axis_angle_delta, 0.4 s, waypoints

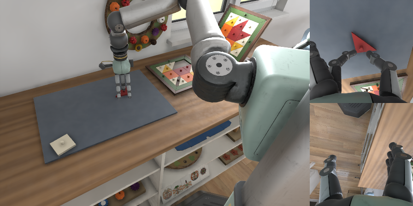R 424 -138 247, -1 -1 -100, 47 88 -1, 126, tips 0 -75 145, 23 74 147, 0 74 147, -23 74 147. L 320 611 59, 1 -1 -100, 92 39 0, 23, tips 0 21 145, 23 -102 129, 0 -19 147, -23 -100 132. Base. Camera -406 294 646, 73 16 -67, 24 -97 3

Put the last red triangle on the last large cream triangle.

right middle: 0.0 0.0 0.0; ring: 0.0 0.0 0.0
left position: 0.1 -0.1 -2.3; gripper: 2.2; thumb: 0.0 -0.1 0.0; index: 0.0 0.1 0.0; middle: 0.0 0.1 0.0; ring: 0.0 -0.3 -0.3
base: 0.0 0.0 0.0
